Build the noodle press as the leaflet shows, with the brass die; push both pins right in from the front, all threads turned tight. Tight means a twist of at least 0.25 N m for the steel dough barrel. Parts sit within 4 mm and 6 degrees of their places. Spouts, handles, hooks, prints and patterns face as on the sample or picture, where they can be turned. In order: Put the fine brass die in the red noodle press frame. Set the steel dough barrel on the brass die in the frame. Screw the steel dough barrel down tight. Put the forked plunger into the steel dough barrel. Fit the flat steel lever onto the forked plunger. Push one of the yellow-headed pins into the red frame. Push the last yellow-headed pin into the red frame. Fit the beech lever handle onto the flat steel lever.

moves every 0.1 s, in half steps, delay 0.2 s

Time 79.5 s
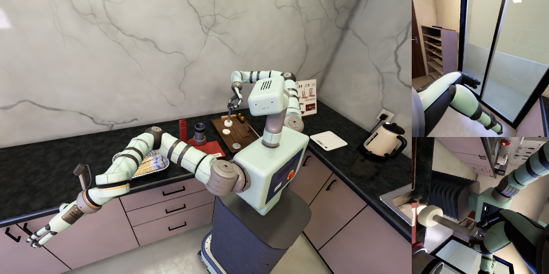C540 R541644497434558453558499418017t514523604i520553605m503553605e619604504 L404630313420557518522500597080t513510603i518411604m503410605e458625396

R409454454501524502500
R409462454501520502500
R410474456501516502500
R415486458501514502500e437488491
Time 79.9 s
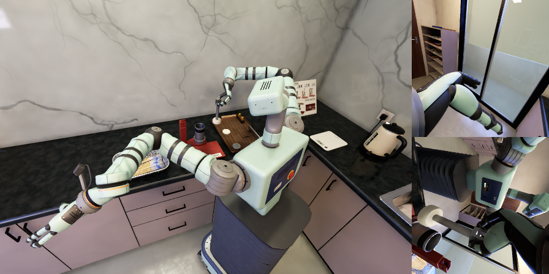C540 R521635488426558465543499410017t514523604i520553605m503553605e610598502 L404630313420557518522500598080t513510603i518411604m503410605e458625396

R428496464501512502500e443492491
R443504472501508502500i497482493e452498492
R463506479501506502500
R481504488
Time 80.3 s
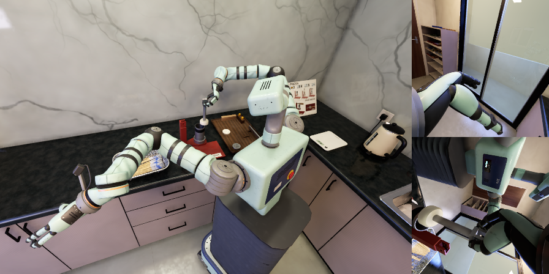C540 R505634481424558471535499406017t514523604i519553605m503553605e598596500 L404630313420557518522500597080t513510603i518411604m503410605e458625396

R494500494
hold
hold
hold
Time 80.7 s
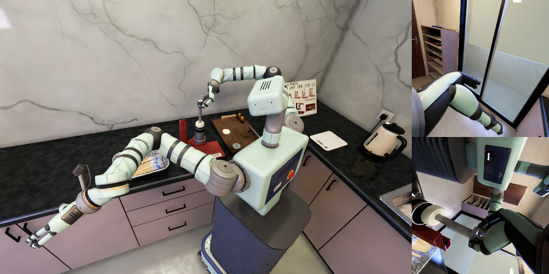C540 R501635480423558472534499406017t514523604i517553605m503552605e596596500 L404630313420557518522500597080t513510603i518411604m503410605e457625396

hold
Rt501526490i500482493
hold
hold
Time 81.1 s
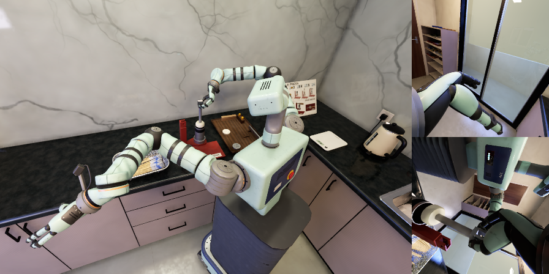C540 R501635480423558472534500406017t514523604i517553605m503553605e596596500 L404630313420557518522500597080t513510603i518411604m503410605e457625396

R504496499503498501500
R504496499504494501500
R504494499506492500500
R505494496508492499500
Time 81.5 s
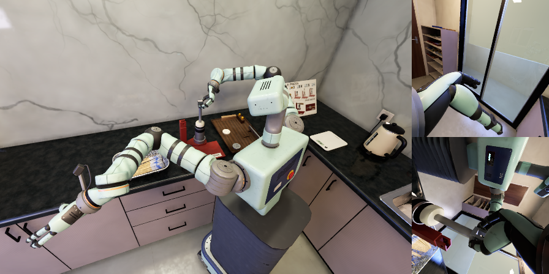C540 R502635480424558472536501407017t514523604i518553605m503553605e595596500 L404630313420557518522500597080t513510603i518411604m503410605e457625396

R505496496509492501500
R504496499507494502500
R504494499503496501500
hold
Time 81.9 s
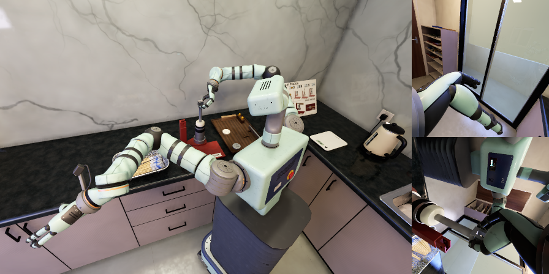C540 R502635480425559471541507409017t513523604i518553605m503553605e594596499 L404630313420557518522500597080t513510603i518411604m503410605e457625396

hold
hold
Rt500526490
hold
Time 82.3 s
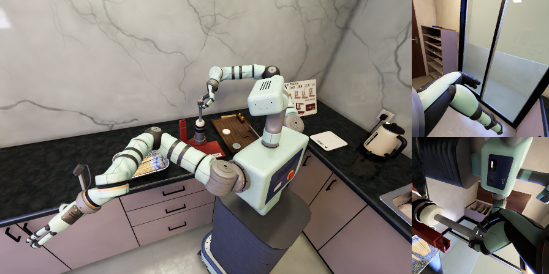C540 R502635480425559470542507409017t513523604i518553605m503553605e594596499 L404630313420557518522500597080t513510603i518411604m503410605e457625396

hold
hold
R504498499496502499500
R504502499496504499500
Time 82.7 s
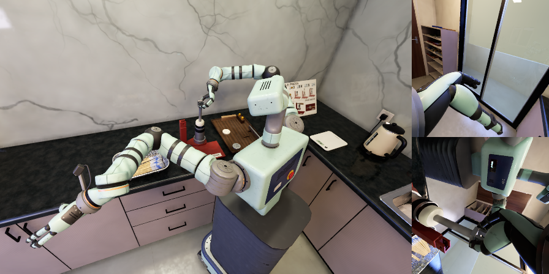C540 R502635479425559470542506409017t512523604i518553605m503553605e594596499 L404630313420557518522500597080t513510603i518411604m503410605e457625396

R504504501
R504506501
R504508499
R504508499
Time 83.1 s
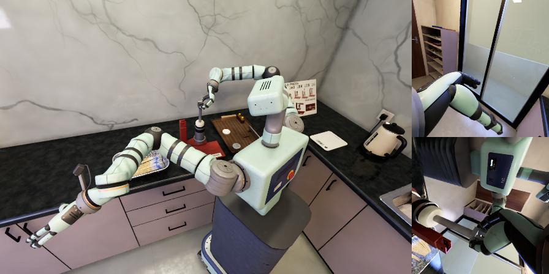C540 R502637480425559470540505409017t512523604i518553605m503553605e594597499 L404630313420557518522500597080t513510603i518411604m503410605e457625396

R504506499
R504506499
R502508499
R502504499
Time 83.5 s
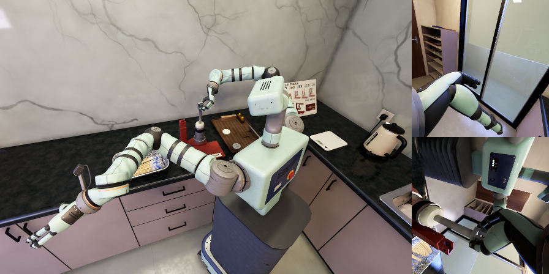C540 R502639479425559470540505409017t512523604i518553605m503553605e594598500 L404630313420557518522500597080t513510603i518411604m503410605e457625396

hold
hold
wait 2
R504496501
R504496501
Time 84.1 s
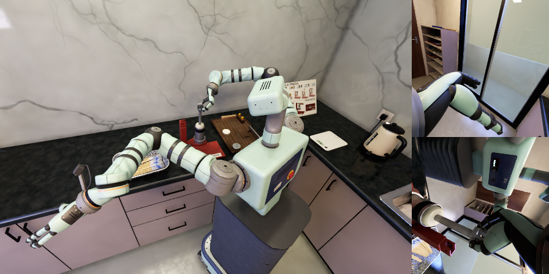C540 R502640480425559470540505409017t512523604i518553605m503553605e594598500 L404630313420557518522500597080t513510603i518411604m503410605e457625396

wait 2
R506508498
R506524498
R504542501
R503554501e488522508
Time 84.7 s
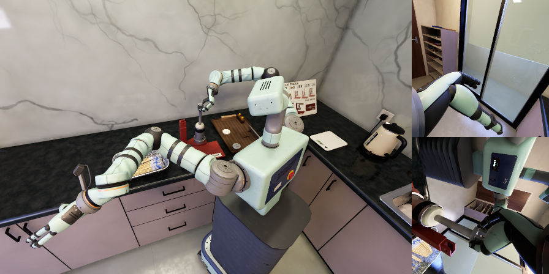C540 R502642479425559470540505409017t512523604i518553605m503553605e594599501 L404630313420557518522500597080t513510603i518411604m503410605e457625396

R502558499e488524508
R504558499e489528510
R504548499e493526509
R504534499e491518505
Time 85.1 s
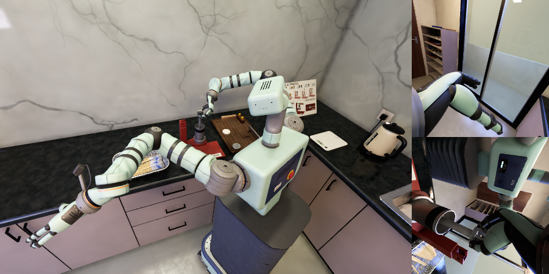C540 R502656480425559470540505409017t512523604i518553605m503553605e592605503 L404630313420557518522500597080t513510603i518411604m503410605e458625396

R504520499
R504508499
R504502499
hold
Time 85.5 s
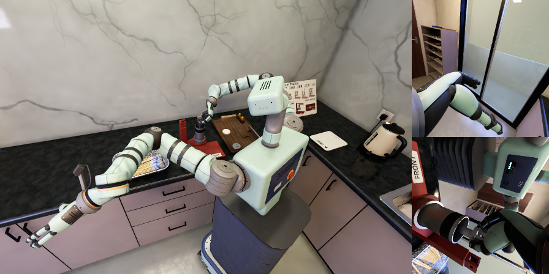C540 R502662480425559470540505409017t512523604i518553605m503553605e591607504 L404630313420557518522500597080t513510603i518411604m503410605e458625396

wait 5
Rt501521493i499485495m501493497
Rt500508498i500494498m500497499
Rt500499500i500501500m500501500
Rt500499500
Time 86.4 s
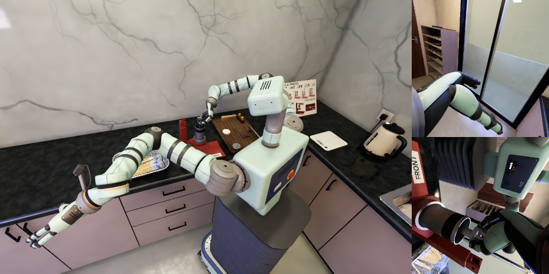C540 R502662480425559470540505409018t513523604i518553606m503553605e591607504 L404630313420557518522500597080t513510603i518411604m503410605e458625396

Rt500499500i500502500m500502500
Rt500499500i500502500m500502500
Rt500496500i500505500m500506500
Rt500493500i500507500m500508500
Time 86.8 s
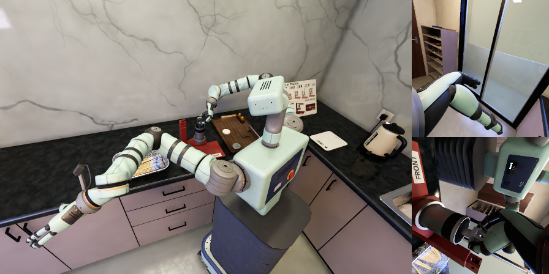C540 R502662480425559470540505409024t513520605i518556606m503556606e591607504 L404630313420557518522500597080t513510603i518411604m503410605e458625396

Rm500506500
Rt500498500
Rt500501500
hold
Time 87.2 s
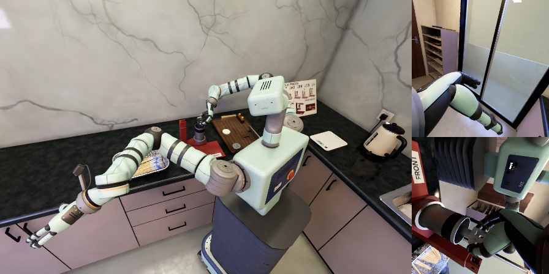C540 R502662480425559470540505409035t513515605i518563606m503563606e591607504 L404630313420557518522500597080t513510603i518411604m503410605e458625396

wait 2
R506492500t500497500i500503500m500503500
R511484502
R519472506500498500500
R529464511500494500500
R543466521500488500500
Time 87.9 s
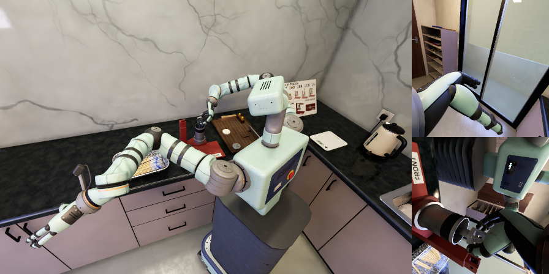C540 R503660480425559470540505409039t513513605i518565606m503565606e593606504 L404630313420557518522500597080t513510603i518411604m503410605e458625396

R558474530498480501500
R572490540498472501500
R583508547499466498500e515512507
R586518550501462497500e506512506
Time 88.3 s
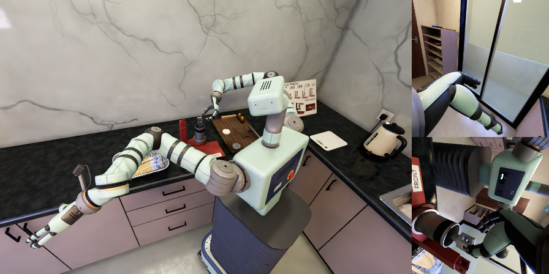C540 R516654486430558459553504415040t513513605i518566606m503566606e600605505 L404630313420557518522500597080t513510603i518411604m503410605e458625396

R586524550501460497500
R585530548499460498500
R585534548499462496500
R585536548501462496500
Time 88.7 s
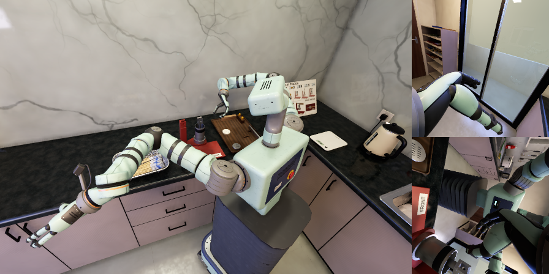C540 R532659495442559443572504431040t513513605i518566606m503566606e602609507 L404630313420557518522500597080t513510603i518411604m503410605e458625396

R582540545501462497500e487516505
R581544543501462497500e483508500
R581546543501462497500
R579548542501462497500
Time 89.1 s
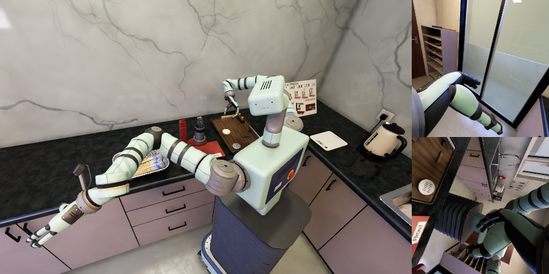C540 R553668507464560428590503456040t513513605i518566606m503566606e602612508 L404629313420557518522500597080t513510603i518411604m503410605e458625396

R577550543501464497500
R576554541501464497500
R576556539502464499500
R576558539504464499500
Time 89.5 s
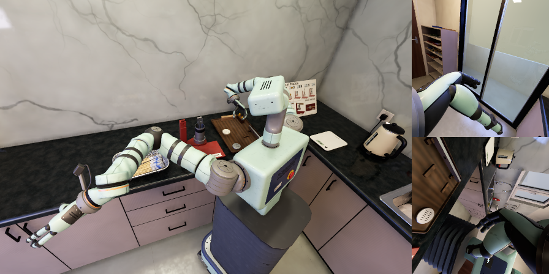C540 R570680516484560421598502481040t513513605i518566606m503566606e598615508 L404630313420557518522500597080t513510603i518411604m503410605e458625396

R574560539503466497500
R571562538501466497500
R570564536502466499500e510548511
R568564535504468499500e519550510
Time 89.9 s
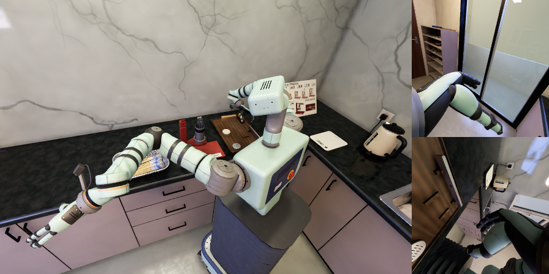C540 R586693525505560420600501506040t513513605i518566606m503566606e598622510 L404630313420557518522500597080t513510603i518411604m503410605e458625396

R563562533504470499500e518550508
R554554527502474499500e518544504
R543542521503480501500
R528526513503486501500
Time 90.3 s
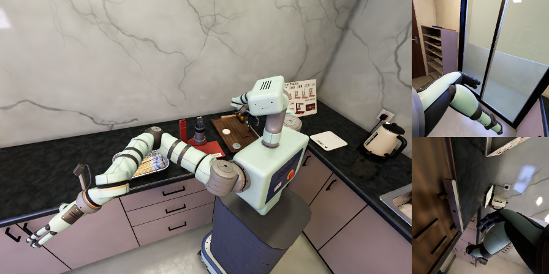C540 R600706532522561424596500527040t513513605i518566606m503566606e602632512 L404630313420557518522500597080t513510603i518411604m503410605e458625396

R515514505502492499500
R507506502
hold
hold
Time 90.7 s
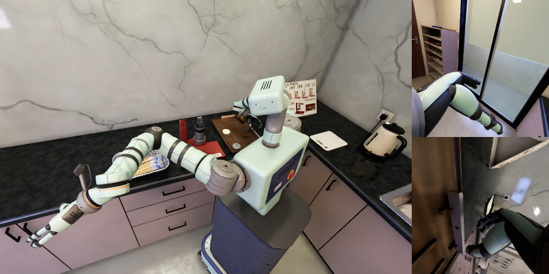C540 R604711534527562426594500534040t513513605i518566606m503566606e603635512 L404630313420557518522500597080t513510603i518411604m503410605e458625396

hold
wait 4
R501498496
hold
hold
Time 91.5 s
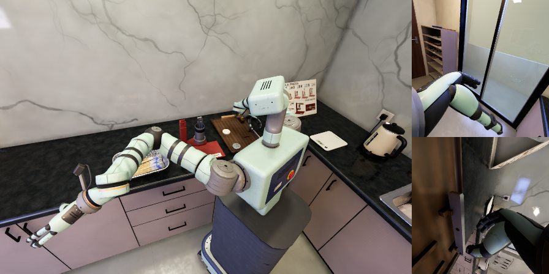C540 R604711534527562426594499534040t513513605i518566606m503566606e604635512 L404630313420557518522500597080t513510603i518411604m503410605e458625396

hold
R504512492t500506500i500494500m501494500
R505528485
R507534483t500506500i500494500m500494500
R507534485t500505500i500494500m500494500
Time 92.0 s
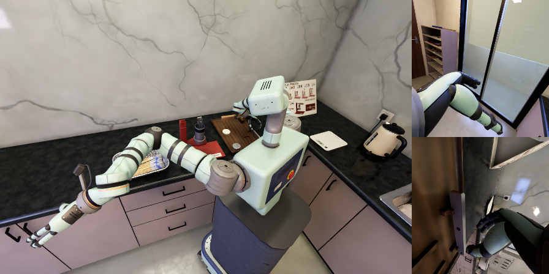C540 R604714533527562426594499534032t513517605i518561606m504561606e604637512 L404630313420557518522500597080t513510603i518411604m503410605e458625396

R506528487t500504500i500494500m500494500
R505520490t500504500i500494500m500494500
R502508493t500505500i500494500m500494500
Ri500494500m500494500
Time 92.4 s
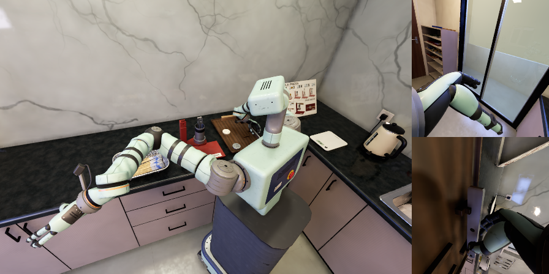C540 R605721530527562426594499534020t513522605i518554606m504554606e604641512 L404630313420557518522500597080t513510603i518411604m503410605e458625396

Rt500505500i500493500m500494500
Rt500505500i500493500m500494500
Rt500505500i500498499m500499499
R501498497t500505500
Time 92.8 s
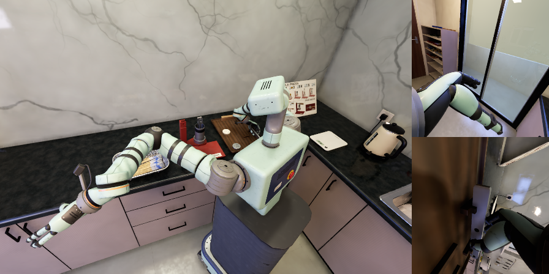C540 R605721530527562426594500534010t513526605i518549606m504549606e605641512 L404630313420557518522500597080t513510603i518411604m503410605e458625396

Rt500506498i499492497m500495498
Rt501517494i498484495m500491497
Rt503526487i498478490m501487494
Rt504529485i498477489m501487494
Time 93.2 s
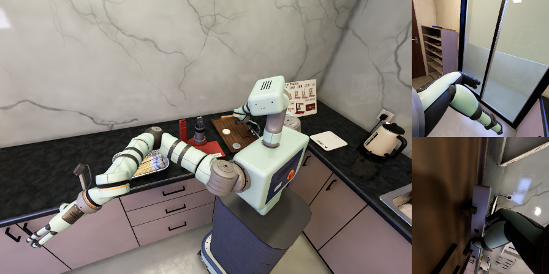C540 R606721530527562426594499534005t513529605i517547606m503548606e605641512 L404630313420557518522500597080t513510603i518411604m503410605e458625396

hold
hold
R499494498
R499490498
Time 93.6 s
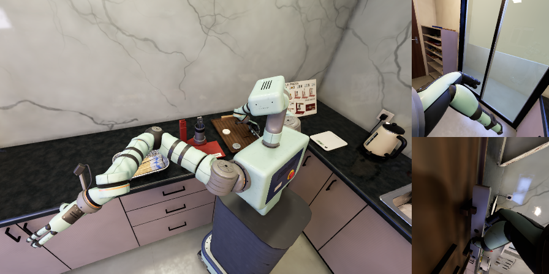C540 R606721530527562426594499534004t513530604i519546606m504547606e605641512 L404629313420557518522500597080t513510603i518411604m503410605e458625396

R499480498
R496468495498502501500
R485454488498506501500
R473442484500512500500
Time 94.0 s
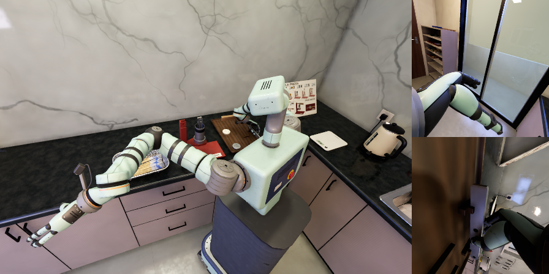C540 R605719530527561426594500534004t514530604i519546606m504546606e605638512 L404629313420557518522500597080t513510603i518411604m503410605e458625396

R458428479500520500500
R446420473500524500500
R437420467500528500500
R432422465500530500500
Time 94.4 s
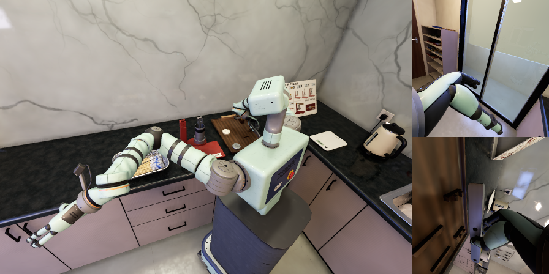C540 R596704526516562423598500521004t514530604i519546606m504546606e604629511 L404629313420557518522500598080t513510603i518411604m503410605e458625396

R431424463500530500500
R431424461498532501500
R428426460498532501500
R426428461500532500500
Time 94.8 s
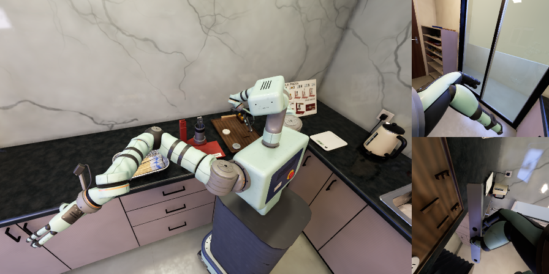C540 R580688518499562421600500498004t514530604i519546606m504546606e602619510 L404630313420557518522500597080t513510603i518411604m503410605e458625396

R426430459500534500500e499484496
R425432457498534501500
R423434457498534501500e497496499
R423436457498536501500e497496499
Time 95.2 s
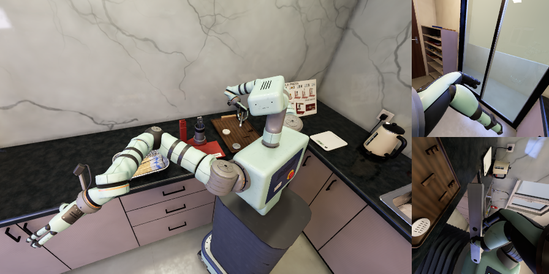C540 R565675511482562424597500477004t514530604i519546606m504546606e603615509 L404629313420557518522500597080t513510603i518411604m503410605e458625396

R423436457498536501500
R422434456498536501500
R422436454500536500500
R422436456501536502500
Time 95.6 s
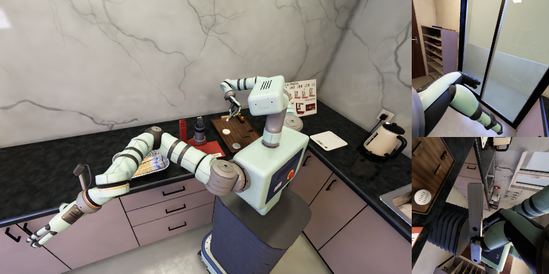C540 R545660501461562432587500450004t514530604i519546606m504546606e603614508 L404630313420557518522500597080t513510603i518411604m503410605e458625396

R421440456499536503500
R418446455498536501500
R417456453498538501500
R417468453499540503500
